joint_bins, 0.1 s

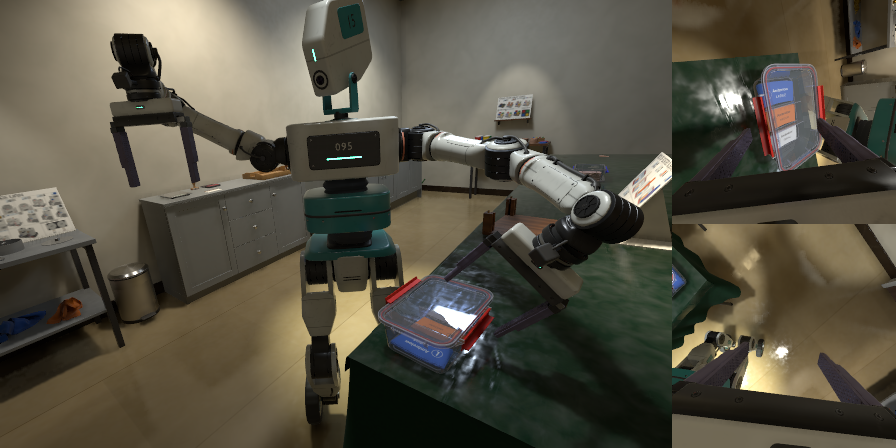R joints -3 119 27 100 -56 105 -157, 347 -413 377, 0 0 -100, 0 -100 0, 128. L joints 85 26 -99 32 128 -105 -37, 517 229 117, -45 -46 -77, -54 -55 64, 120. Torso joints 326. Base. Camera 1052 -18 464, -95 -2 -30, 0 100 -8

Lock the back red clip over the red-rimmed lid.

128 127 128 128 128 128 128 255 129 131 121 137 134 135 130 240 128 128 128 128
